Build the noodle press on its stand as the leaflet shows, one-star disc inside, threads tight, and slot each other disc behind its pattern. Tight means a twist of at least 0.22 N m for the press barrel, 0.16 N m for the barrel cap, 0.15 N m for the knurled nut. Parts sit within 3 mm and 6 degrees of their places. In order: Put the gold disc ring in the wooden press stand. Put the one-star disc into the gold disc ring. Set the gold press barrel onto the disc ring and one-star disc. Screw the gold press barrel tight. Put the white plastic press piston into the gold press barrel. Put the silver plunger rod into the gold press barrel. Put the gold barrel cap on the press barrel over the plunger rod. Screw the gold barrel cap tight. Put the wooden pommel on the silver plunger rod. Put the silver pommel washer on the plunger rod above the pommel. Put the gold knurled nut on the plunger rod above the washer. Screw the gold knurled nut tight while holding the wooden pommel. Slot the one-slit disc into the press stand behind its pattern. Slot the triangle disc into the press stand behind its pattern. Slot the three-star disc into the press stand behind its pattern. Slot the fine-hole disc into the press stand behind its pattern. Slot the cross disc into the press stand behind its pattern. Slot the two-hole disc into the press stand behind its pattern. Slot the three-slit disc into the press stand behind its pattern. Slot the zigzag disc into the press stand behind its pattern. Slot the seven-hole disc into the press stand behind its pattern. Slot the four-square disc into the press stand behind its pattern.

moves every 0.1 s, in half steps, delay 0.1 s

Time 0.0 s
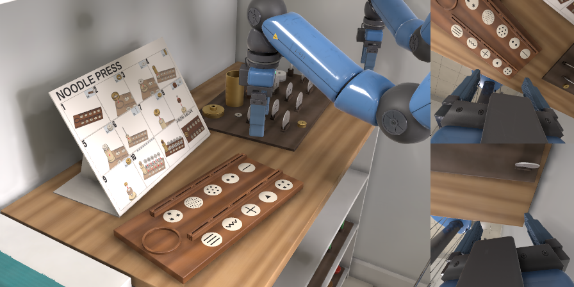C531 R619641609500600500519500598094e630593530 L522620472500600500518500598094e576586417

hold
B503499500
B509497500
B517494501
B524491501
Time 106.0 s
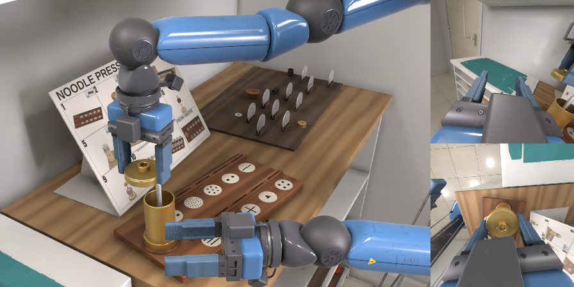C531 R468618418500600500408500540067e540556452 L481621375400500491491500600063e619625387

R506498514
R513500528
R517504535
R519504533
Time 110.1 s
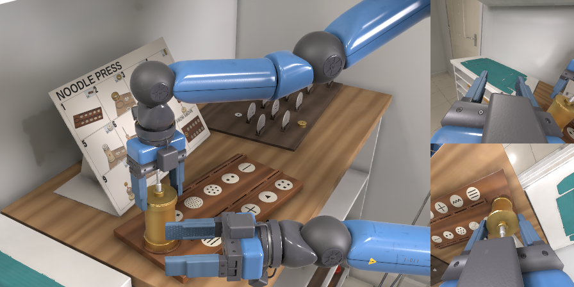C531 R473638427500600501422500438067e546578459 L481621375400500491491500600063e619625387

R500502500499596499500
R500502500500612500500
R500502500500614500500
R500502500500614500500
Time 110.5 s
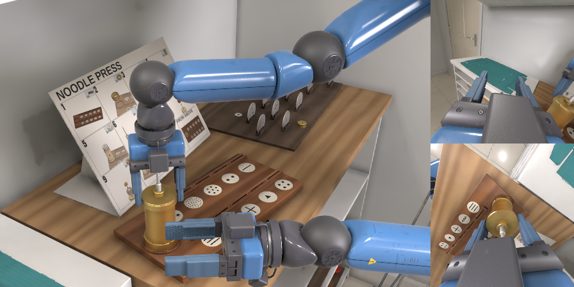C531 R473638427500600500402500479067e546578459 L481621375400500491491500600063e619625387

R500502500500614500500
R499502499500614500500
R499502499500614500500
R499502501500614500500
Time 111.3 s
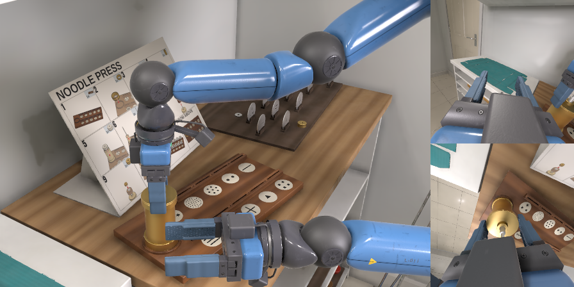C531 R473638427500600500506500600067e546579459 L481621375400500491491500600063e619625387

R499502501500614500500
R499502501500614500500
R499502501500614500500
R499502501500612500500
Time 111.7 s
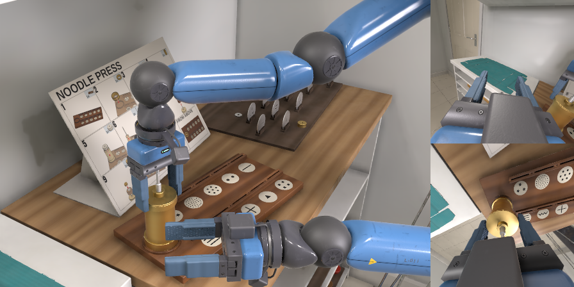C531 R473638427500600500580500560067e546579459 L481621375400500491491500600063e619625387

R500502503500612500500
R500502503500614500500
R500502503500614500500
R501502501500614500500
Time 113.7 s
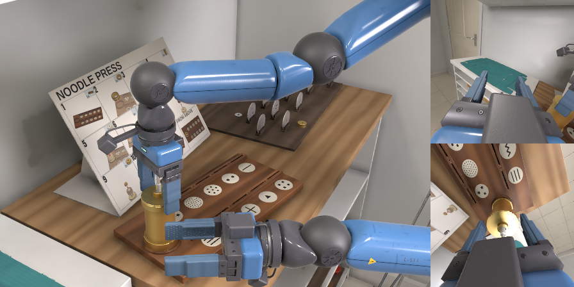C531 R473638428500600500563500423077e546579459 L481621375400500491491500600063e619625387

R500500500500390500500
R500500500500386500500
R500500500500384500500
R500498500500384500500
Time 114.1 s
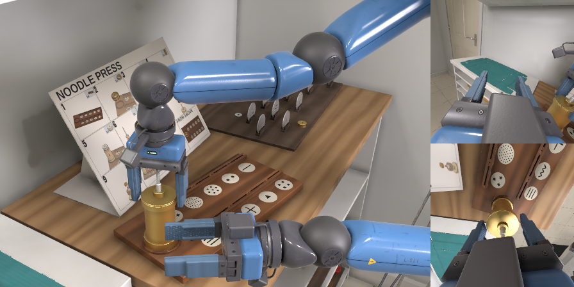C531 R473638427500600500600500493077e546579459 L481621375400500491491500600063e619625387

R500498500500384500500
R500500500500384500500
R500500500500386500500
R501500501500386500500
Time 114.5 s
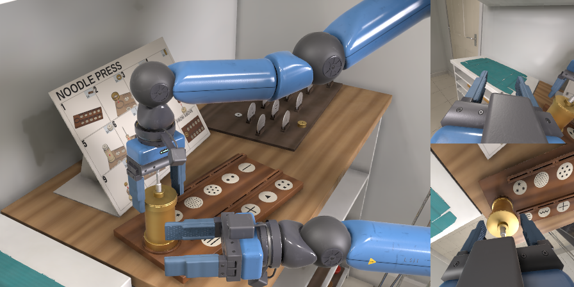C531 R473638427500600500569500573077e546579459 L481621375400500491491500600063e619625387

R501500501500384500500
R501500499500384500500
R501498499501384499500
R500498500501384499500
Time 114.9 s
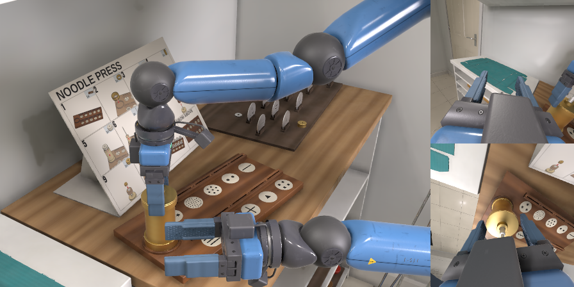C531 R473638427500600500499500600077e546579459 L481621375400500491491500600063e619625387

R500500500500384500500
R500500500500384500500
R501498501500384500500
R500498500500384500500
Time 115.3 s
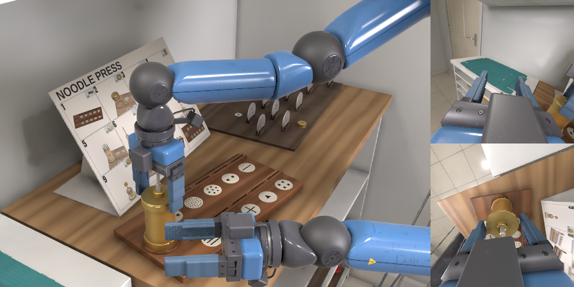C531 R473638427500600500416500554077e546578459 L481621375400500491491500600063e619625387

R500500500500386500500
R500500500500384500500
R500500500500384500500
R500500500500384500500
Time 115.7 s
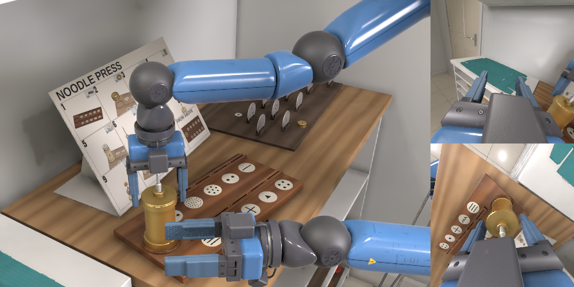C531 R473638427500600500405500469077e546578459 L481621375400500491491500600063e619625387

R500498500500384500500
R500498500500388500478
R500498500500424500500
R500500500500470500500
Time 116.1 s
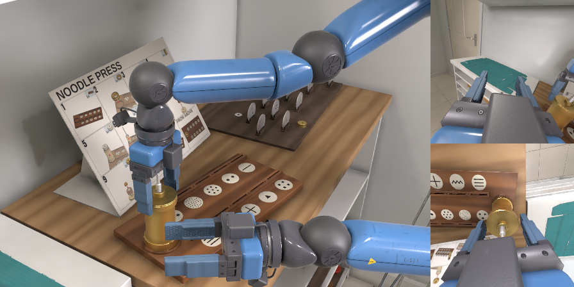C531 R473638427500600501459501409077e546578459 L481621375400500491491500600063e619625387

hold
hold
hold
R501500501499504501500
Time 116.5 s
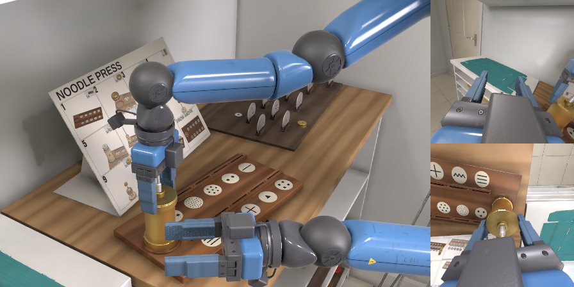C531 R473638427500600501464501407066e546578459 L481621375400500491491500600063e619625387

R501500501499540501500
R500502500500586500500
R500504500500610500500
R501504499500614500500
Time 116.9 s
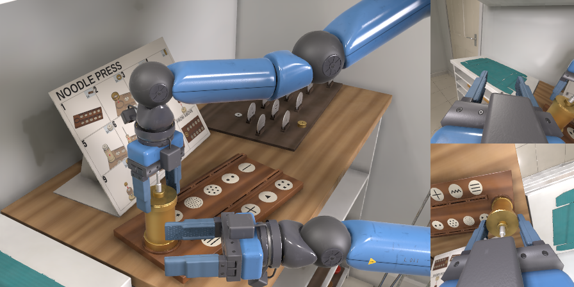C531 R473638428500600500437500423066e546578459 L481621375400500491491500600063e619625387

R500504500500616500500
R500504500499616501500
R500504500500616500500
R500504500500616500500
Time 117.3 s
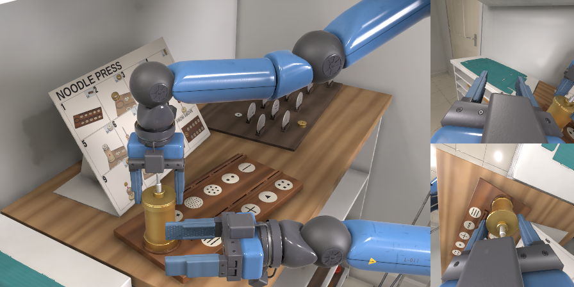C531 R473638428500600500401500510066e546578459 L481621375400500491491500600063e619625387

R500504500500616500500
R500504500500616500500
R499504499500616500500
R499504499500616500500
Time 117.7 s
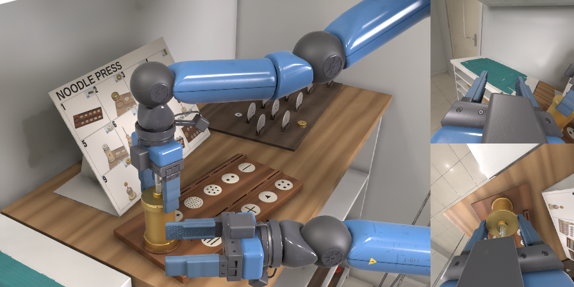C531 R473638427500600500445500583066e546579459 L481621375400500491491500600063e619625387

R499504501500616500500
R499504501500616500500
R499504501500616500500
R499504501500614500500
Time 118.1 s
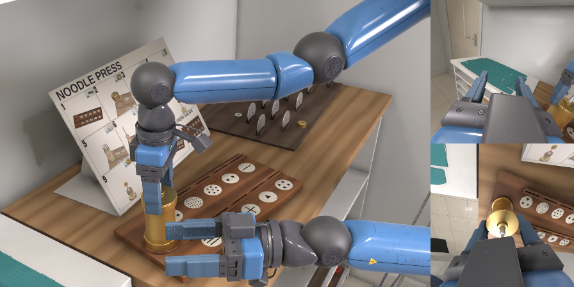C531 R473638427500600500529500596066e546579459 L481621375400500491491500600063e619625387

R499504501500616500500
R499504501500616500500
R499504501500616500500
R499504501500616500500
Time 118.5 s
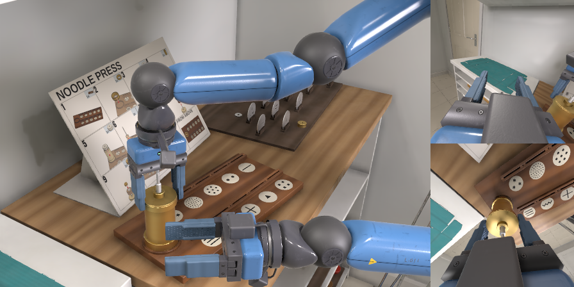C531 R473638427500600500587500549066e546579459 L481621375400500491491500600063e619625387

R500504503500616500500
R500504503500616500500
R500504503500616500500
R500504503500612500500
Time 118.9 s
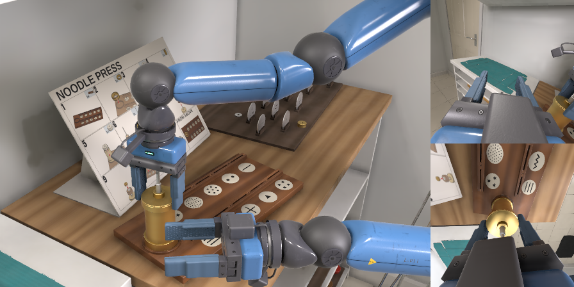C531 R473639427499600500589501453066e546579459 L481621375400500491491500600063e619625387

R500504503499576499500
R501504501499530499500
hold
hold
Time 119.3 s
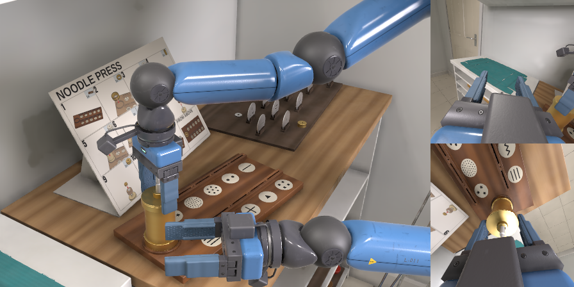C531 R473639427499600500559500419066e546579459 L481621375400500491491500600063e619625387

hold
R500500500500500500500
hold
hold
hold
R500500500500500500510
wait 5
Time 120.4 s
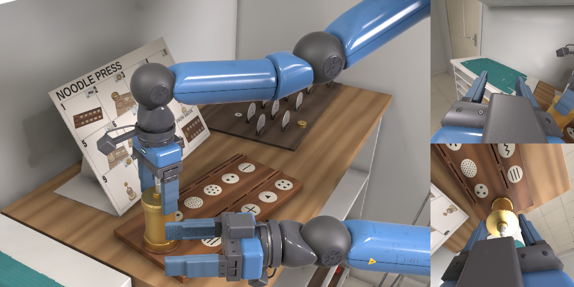C531 R473639427499600500559501419076e546579459 L481621375400500491491500600063e619625387

R500498500500488500500
R501498501499446499500
R501498501499404499500
R501500501500386500500
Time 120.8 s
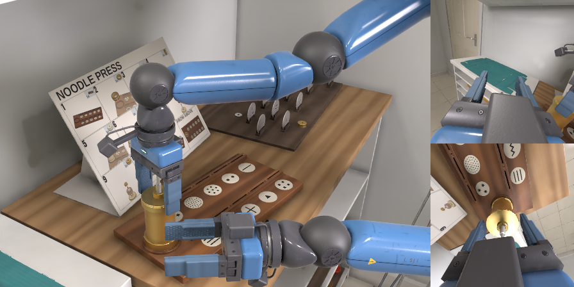C531 R473639427500600500572500431076e546578459 L481621375400500491491500600063e619625387

R500500500500384500500
R500500500500384500500
R500498500500384500500
R501500501500386500500
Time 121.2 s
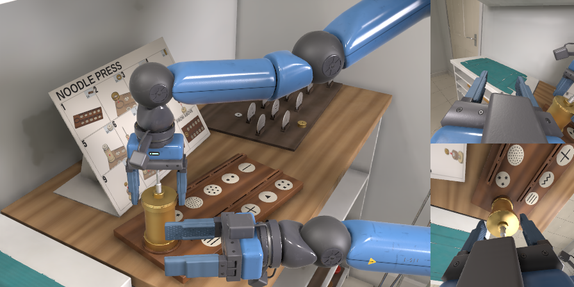C531 R473639427500600500599500511076e546578459 L481621375400500491491500600063e619625387

R500500500500384500500
R500500500500384500500
R500498500500384500500
R503498500500384500500
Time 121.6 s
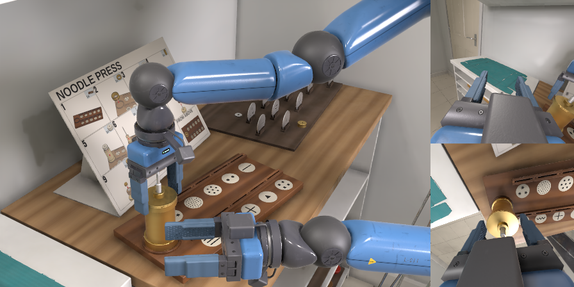C531 R473639427500600500564500577076e546578459 L481621375400500491491500600063e619625387

R501500501500384500500
R500500500500384500500
R500500500500386500500
R500500500500386500500
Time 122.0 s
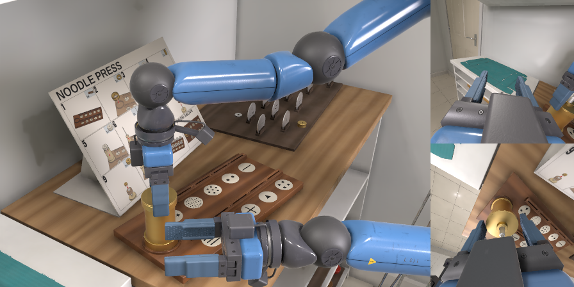C531 R473639428500600500471500596076e546579459 L481621375400500491491500600063e619625387

R500500500500384500500
R500498500500384500500
R500498500500384500500
R500498500500384500500
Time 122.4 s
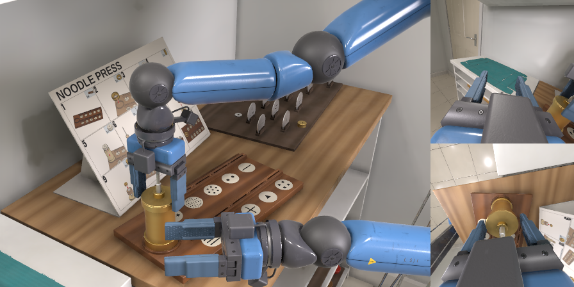C531 R473639427500600500408500539076e546578459 L481621375400500491491500600063e619625387

R500500500500384500500
R501500501500384500500
R501500501500384500500
R500500500500384500500
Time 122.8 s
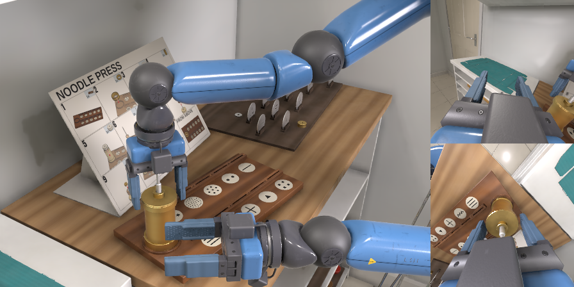C531 R473639428500600500412500453076e546578459 L481621375400500491491500600063e619625387

R501498499500396500479
R501498499499438501500
R500500500
R500500500500498500500
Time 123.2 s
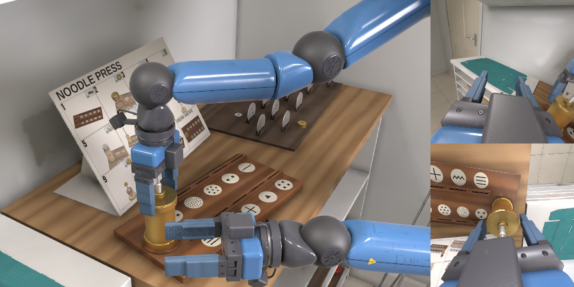C531 R473638427500600500463500407070e546579459 L481621375400500491491500600063e619625387

hold
hold
R500500500500512500500
R500502500500554500500
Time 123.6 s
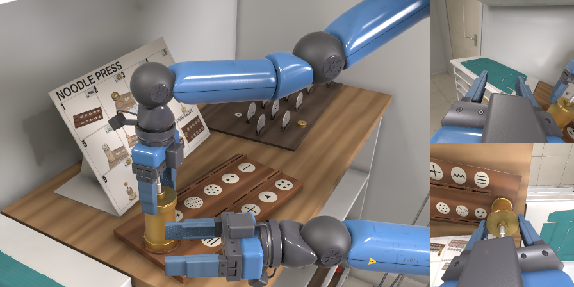C531 R473638427500600500464500407066e546579459 L481621375400500491491500600063e619625387

R500504500500596500500
R500504500500612500500
R500504500500616500500
R500504500500618500500
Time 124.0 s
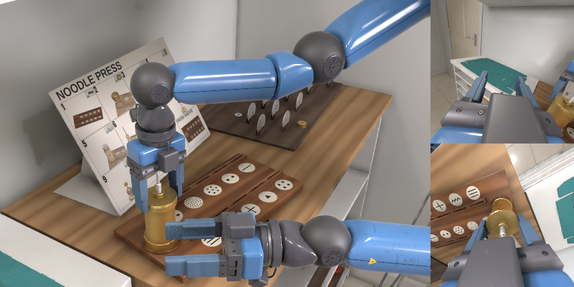C531 R473639427500600500418500443066e546579459 L481621375400500491491500600063e619625387

R500504500500616500500
R500504500500616500500
R500504500500616500500
R500504500500616500500
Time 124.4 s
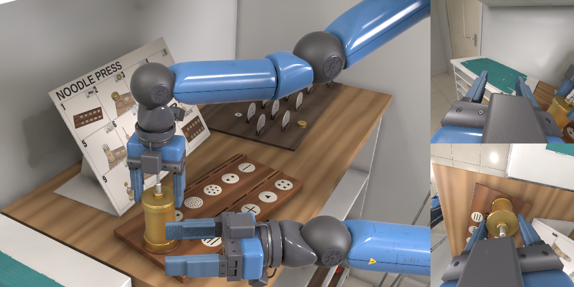C531 R473639427500600500401500516066e546579459 L481621375400500491491500600063e619625387

R500504500500616500500
R500504500500616500500
R500504500500618500500
R500504500500618500500
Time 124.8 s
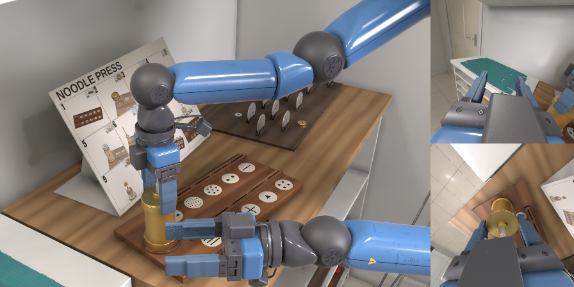C531 R473639427500600500459500591066e546578459 L481621375400500491491500600063e619625387

R500504500500616500500
R500504500500616500500
R500504500500616500500
R500504500500616500500
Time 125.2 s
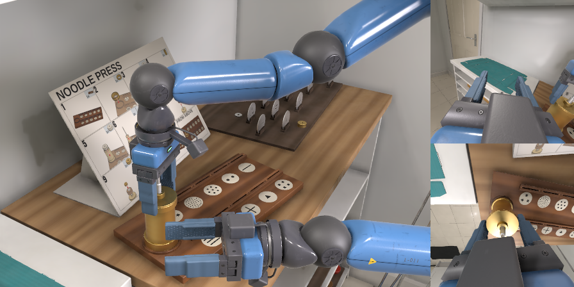C531 R473639427500600500545500589066e546578459 L481621375400500491491500600063e619625387

R500504500500616500500
R500504500500618500500
R500504500500618500500
R500504500500616500500
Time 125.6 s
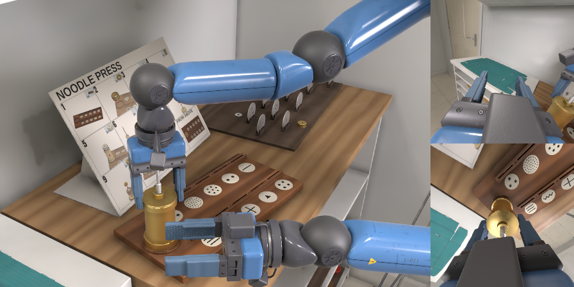C531 R473639427500600500598500522066e546578459 L481621375400500491491500600063e619625387

R500504500500616500500
R500504500500616500500
R500504500500606500500
R500504500500564500500
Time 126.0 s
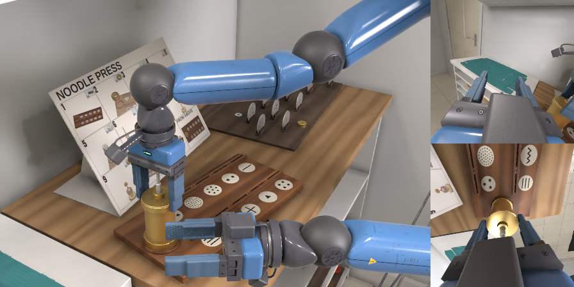C531 R473639427500600500579500439066e546578459 L481621375400500491491500600063e619625387

hold
hold
R500500500
hold
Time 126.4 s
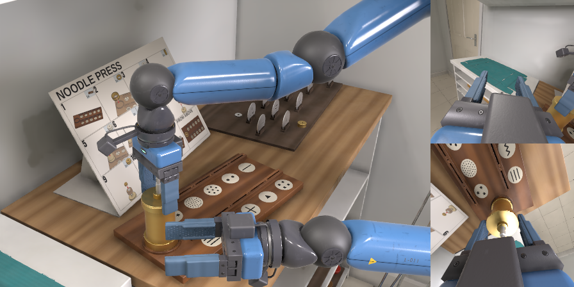C531 R473639427500600500560500420066e546578459 L481621375400500491491500600063e619625387

hold
hold
hold
R500500500500500500510
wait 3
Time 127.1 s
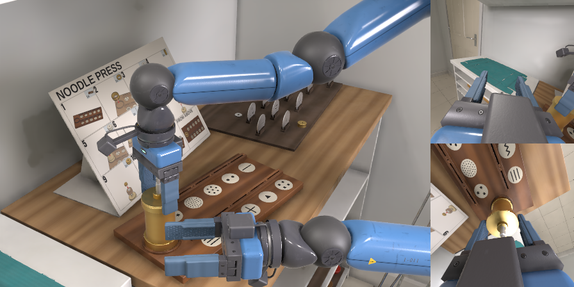C531 R473639427500600500560500420066e546579459 L481621375400500491491500600063e619625387

hold
hold
R500498500500478500500
R500498500500432500500
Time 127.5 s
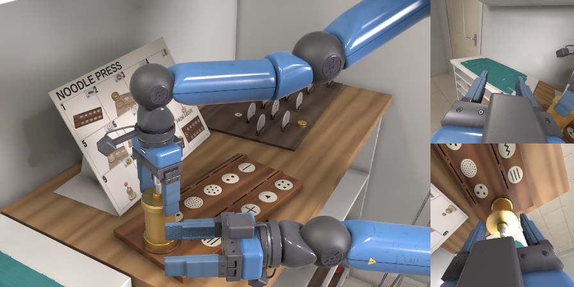C531 R473639427500600500560500420076e546579459 L481621375400500491491500600063e619625387

R501498501500398500500
R501500501500386500500
R500500500500384500500
R500500500500384500500
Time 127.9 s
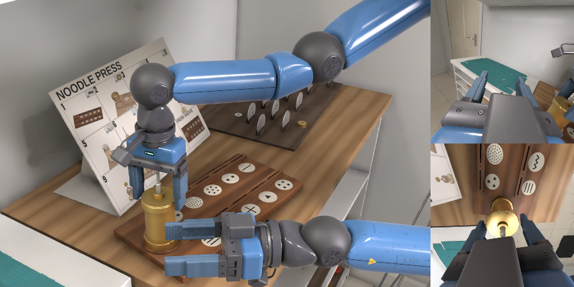C531 R473639427500600500597500474076e546579459 L481621375400500491491500600063e619625387

R500500500500384500500
R500500500500384500500
R500500500500384500500
R500500500500386500500
